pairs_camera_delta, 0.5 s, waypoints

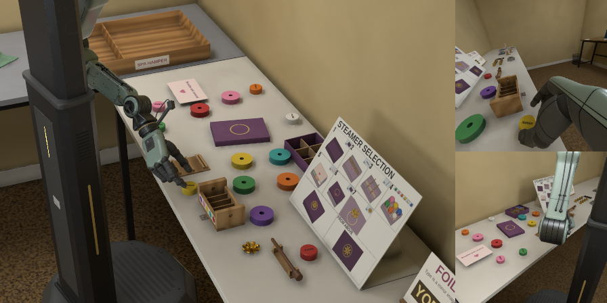R -131 73 2291, 66 67 33, -15 55 -82, 38, tips 19 17 149, 19 95 150, 8 53 90, -13 48 80. Base. Camera 1390, 0 -83 -55

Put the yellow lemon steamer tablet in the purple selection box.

position x=+10 y=+28 z=+16 rotation rx=+0.0 ry=+0.1 rz=+0.1 grip=-1 thumb thumb_x=+0 thumb_y=+0 thumb_z=+0 index index_x=+0 index_y=+0 index_z=+0 middle middle_x=+0 middle_y=+0 middle_z=+0 ring ring_x=+0 ring_y=+0 ring_z=-1 | base forward=+0 left=+0 turn_left=+0.0
